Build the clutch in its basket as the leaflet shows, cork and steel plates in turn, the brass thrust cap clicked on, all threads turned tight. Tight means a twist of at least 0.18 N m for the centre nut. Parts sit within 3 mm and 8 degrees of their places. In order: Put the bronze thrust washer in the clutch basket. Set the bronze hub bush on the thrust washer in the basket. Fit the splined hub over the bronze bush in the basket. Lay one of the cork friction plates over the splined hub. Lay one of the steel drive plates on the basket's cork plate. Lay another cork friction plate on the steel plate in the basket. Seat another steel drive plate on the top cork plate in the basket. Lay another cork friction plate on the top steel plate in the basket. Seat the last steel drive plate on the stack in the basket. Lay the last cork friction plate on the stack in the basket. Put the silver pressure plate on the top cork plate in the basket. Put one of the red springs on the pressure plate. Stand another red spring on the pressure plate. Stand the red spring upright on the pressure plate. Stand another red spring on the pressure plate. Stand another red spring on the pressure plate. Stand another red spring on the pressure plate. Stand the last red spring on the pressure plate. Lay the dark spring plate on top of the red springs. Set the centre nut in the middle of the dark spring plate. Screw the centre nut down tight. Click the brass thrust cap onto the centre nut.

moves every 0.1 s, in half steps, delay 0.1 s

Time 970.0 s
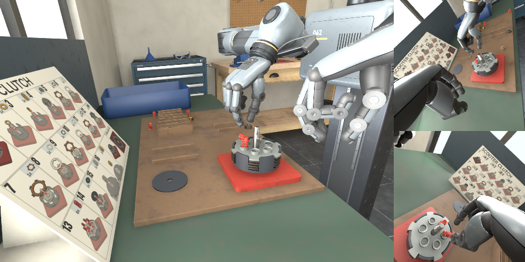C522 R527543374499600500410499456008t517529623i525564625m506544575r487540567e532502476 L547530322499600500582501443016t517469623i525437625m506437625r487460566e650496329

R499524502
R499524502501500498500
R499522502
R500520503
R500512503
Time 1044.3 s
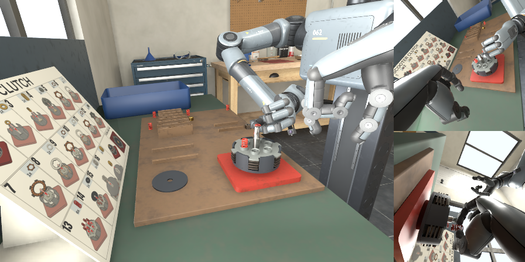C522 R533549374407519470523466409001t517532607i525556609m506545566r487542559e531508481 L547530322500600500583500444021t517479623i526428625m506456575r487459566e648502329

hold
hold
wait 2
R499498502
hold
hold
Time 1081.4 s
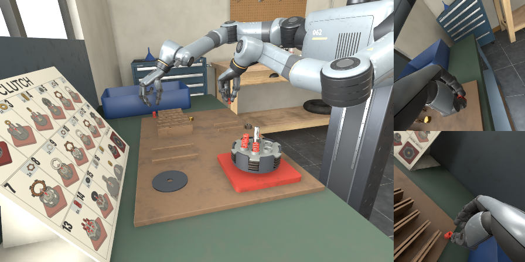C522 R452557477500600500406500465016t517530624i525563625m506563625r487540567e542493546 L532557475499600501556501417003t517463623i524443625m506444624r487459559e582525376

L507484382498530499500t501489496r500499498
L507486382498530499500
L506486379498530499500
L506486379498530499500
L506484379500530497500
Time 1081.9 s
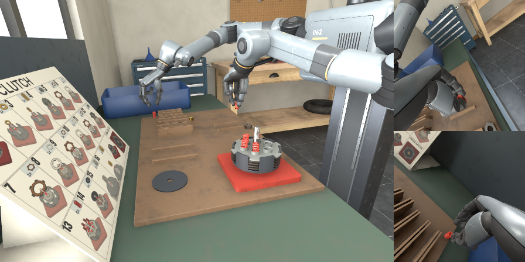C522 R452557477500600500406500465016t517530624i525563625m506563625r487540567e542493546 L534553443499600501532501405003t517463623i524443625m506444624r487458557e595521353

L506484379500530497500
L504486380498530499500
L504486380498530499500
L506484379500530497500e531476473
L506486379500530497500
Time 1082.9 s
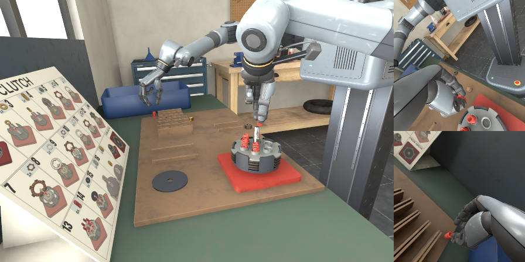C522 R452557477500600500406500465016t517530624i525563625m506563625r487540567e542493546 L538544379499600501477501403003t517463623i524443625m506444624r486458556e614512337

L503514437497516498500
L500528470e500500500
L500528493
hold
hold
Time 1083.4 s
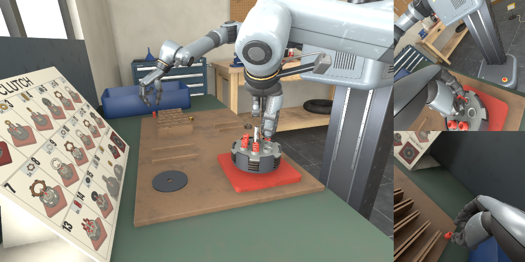C522 R452557477500600501406500465016t517530624i525563625m506563625r487540567e542493546 L539549368500600500468500405003t516463623i524443625m506444624r486457556e614512337

hold
Rt500499500i500502500m500501500 L502502501
L503506502
L503510502502500501500
Rm500501500 L503510502
L503510500
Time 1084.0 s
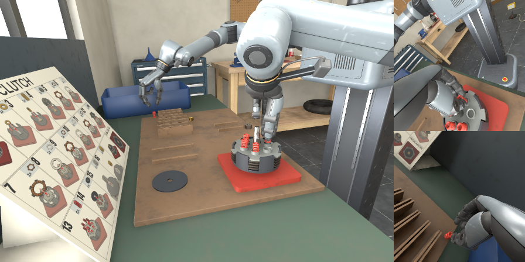C522 R452557477500600500406500465019t517529624i525565625m506564625r487540567e542493546 L539550368499600501468501405003t516463623i524443624m506444624r486457556e614512337

L500510500
L500508500
L500504500
hold
hold
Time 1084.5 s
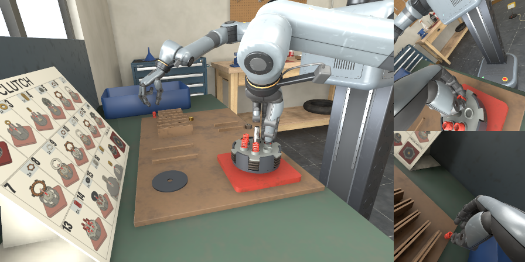C522 R452557477500600501406500465019t517529624i525565625m506565625r487540567e542493546 L539552368499600501468501405003t516463623i524443624m506444624r486457556e615513337

R500514500
R499530502
R499538502
R499536502e495508494
R500530500
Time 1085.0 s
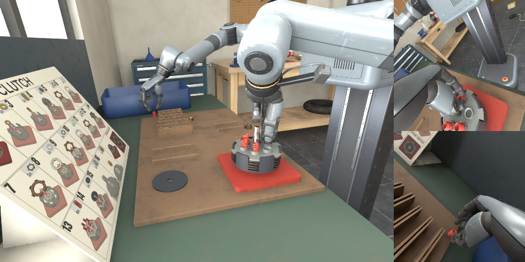C522 R452563477500600501406501465019t517529624i525565625m506565625r487540567e542495545 L539552368499600501468501405003t516464623i524443624m506444624r486457556e615513337

R500520500 Lt502489497
R502514501
hold
hold
hold
Rt500507500i500495500m500494500 Lt501495498i500503499m500502499
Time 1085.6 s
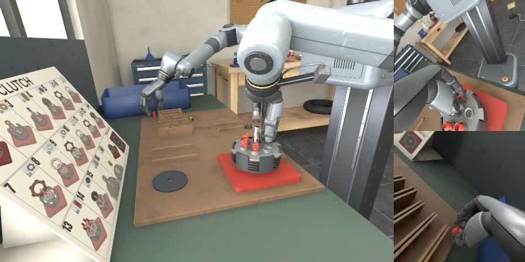C522 R452567477500600501406500465019t517529624i525565625m506565625r487540567e541497545 L539552368499600501468501405003t517463623i524443625m506444624r486457556e615513337

Lt499500500i500501500m500501500
Ri500495500m500494500 Lt500501500i500499500m500499500
Rt500506500i499495500m500494500 Lt500501500i500498500m500498500
Ri500495500m500494500 Lt500502500i500498500m500497500
Rt500502499i500498500m500498499 Lt500502500i500497500m500497500
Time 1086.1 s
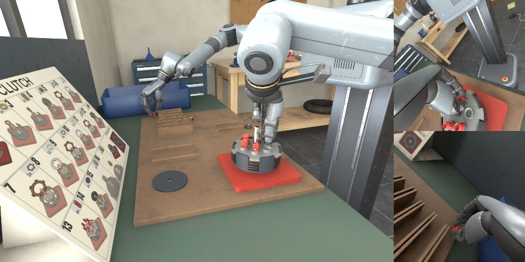C522 R452567477500600501406500465006t517536625i525559625m506557626r487540567e541497545 L539552368499600501468501405007t517465624i525441625m506442625r486457556e615513337

Rt501507497i500498499m500498498r500500499 Lt500504500i500496500m500495500r500501504
R500500500t501512496i500496498m500496497r500500497 Lr500501505
Rt501514495i500494498m500494497 Lr500501505
Rr500500497 Lr500501505
R500484500r500500497 L500486500r500501505
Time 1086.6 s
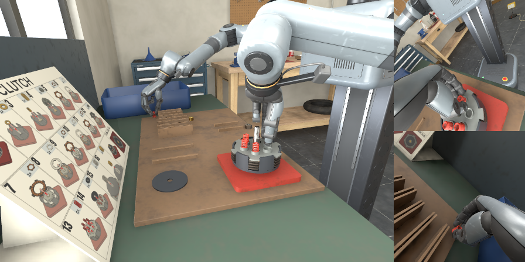C522 R452567477500600501406500465003t517538623i525559625m506557625r487540564e541497545 L539552368499600501468501405016t516469624i525437625m506437625r487458562e615513337

R501458498i499493497r500500497 L500464500r500501504
R508430489501494498500r500500497 L501438498499498502500
R523408470502484497500 L502420494499494502500
R536398449504478495500r500500497 L504430478500482500500
R547402435505472494500 L507458455500464500500
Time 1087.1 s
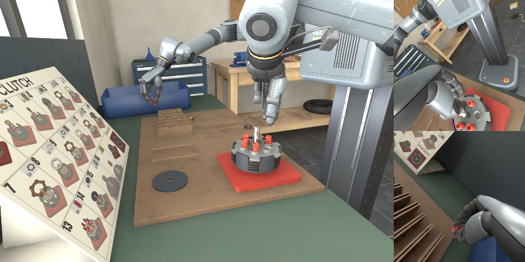C522 R455551473501600501409502458003t517538623i525558624m506557625r487540560e542492545 L539538367498600500472500404016t516470624i525437625m506437625r487460566e614509336

R556420420506468492500e490472480 L511482433500446500500
R566446407505464494500r500501498e483478472 L514490415502434501500e577480471
R573472397505464494500e480490467 L515488404502426501500e582474475
R576490397504464495500t501510497i500495498r500501499e476498462 L516486399500420500500e585472481
R574498396501466496500t501508498i500495499m500495498r500502499e476500459 L514488402500422500500e579470485
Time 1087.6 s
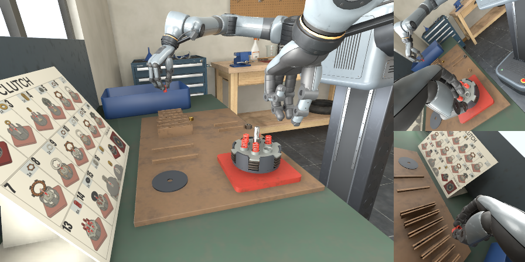C522 R470536453505600507424508435003t517538623i525558624m506557625r487541557e539486540 L542533349499600500521500402016t516470624i525437625m506437625r487460566e630503331

R574500396501466496500i500496499 L512490411500428500500
R577500395501466496500 L511490423499438502500
R574498396500466497500m500496498 L508492436499448502500
R574500396500464497500 L506494452499462502500
R576500397498464499500e480504434 L506496469500476500500
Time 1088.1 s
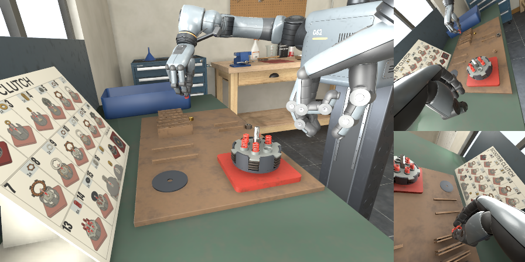C522 R493535422505599510452511413004t517537624i525558625m506557625r486543556e532487526 L546530325499600499577500436016t516470624i525437625m506437625r487460566e647496329

R576498397494466501500e482506431 L503498482500486500500
R576498397493466500500e486508429
R575500398493466500500t501510497i500495498m500495498e490508424
R575500398492466501500
R576498397492466501500
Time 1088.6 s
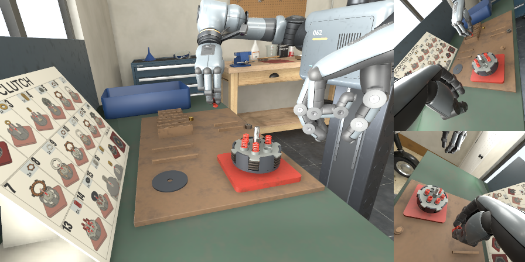C522 R514535394503600507483508402004t517537624i525558624m506557625r486543556e528489506 L547530321499600499582501443016t516470624i525437625m506437625r487460566e650495329

R576498397492464501500t501511496i500494498 L500498500
R576500397493464502500t501512496m500494497e512508408
R576500397492466501500e519506409
R563518417492472501500
R538552451496484502500
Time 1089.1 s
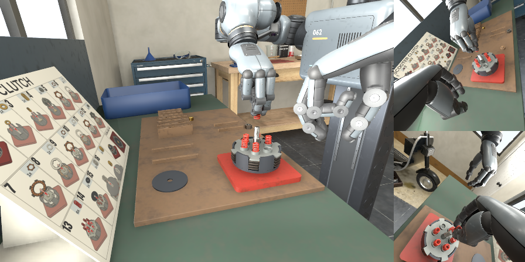C522 R535536366500600501516501401003t517538624i525558624m506557624r486543556e530492482 L547530321499600499582501443016t516470624i525437625m506437625r487460566e649494329

R513568480497494500500
R502558497
R499534502
R500514503
hold
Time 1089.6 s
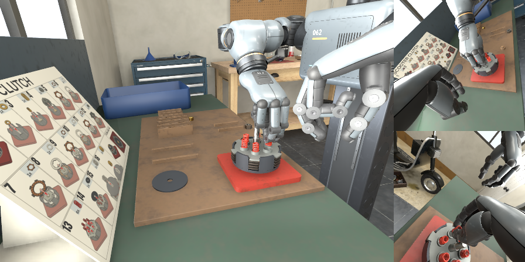C522 R538549362500600500521500402003t517538624i525558624m506557624r486543556e532499475 L546530321499600499582500443016t516470624i525437625m506437625r487460566e650494329

hold
hold
Lt500501500i500498500m500501500
Lt500510502i501488503m500508494
Lt500525502i503473502m500518477
Lt500536499i503466499m500517462
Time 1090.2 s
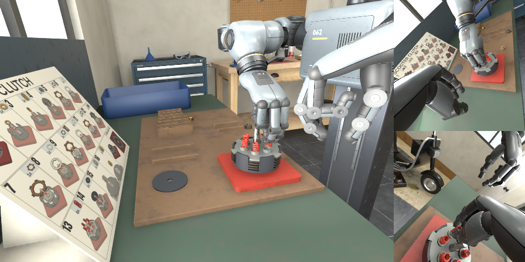C522 R538549362500600500521500402003t517538624i525558624m506557624r486543556e532499475 L547530321499600499582501443023t516475625i526429627m506442621r487460566e649494329

Lt501533496i503471496m500511463
Lm500502475
Lm500500488
Lt500504499
Lm500500498
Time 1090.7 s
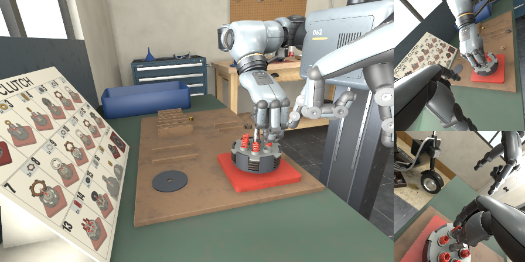C522 R538549362500600500521500402003t517538624i525558624m506557624r486543556e532499475 L547530321499600499582501443069t517512622i529395624m506456576r487460566e649494329

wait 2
R500502500 Lt500487502i499510501
R500504500502498501500 Lt500483500i499515501
R500508503 Lt500483496i499514498
R500508503 Lt500486489i499512491
R502510501 Lt500487486i499513485
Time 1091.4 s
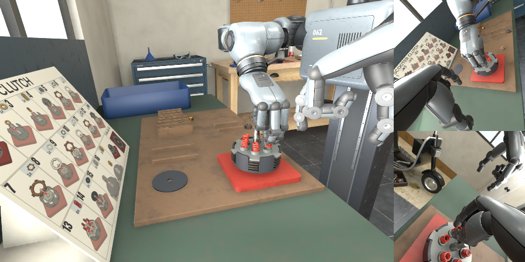C522 R538550362499600501521501402003t517538624i525558624m506557624r486543556e532499475 L547530321499600499582501443045t517495620i527411623m506456575r487460566e650494329

R500508500 Lt500489489i499511487
R500506500 Lt500497499i500504498
Lt500498499i500501500m500500498r500500499
Lt500497499i500500499m500500499r500500501
Lt500499497i500502496
Lt500499499i500502498m500500501r500500501
